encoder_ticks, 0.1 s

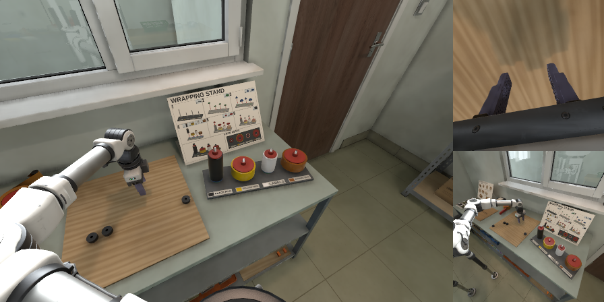R joints -88 93 101 86 87 79 64, 641 414 65, 2 0 -100, 87 50 1, 52. Torso joints 581. Base. Camera 252 17 659, 72 15 -67, 20 -98 0
1043,3101,3191,3022,3033,2944,2771,52,581,0,0,2048

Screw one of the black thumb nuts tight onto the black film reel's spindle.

1042,3101,3191,3023,3033,2944,2770,52,581,0,-31,2048
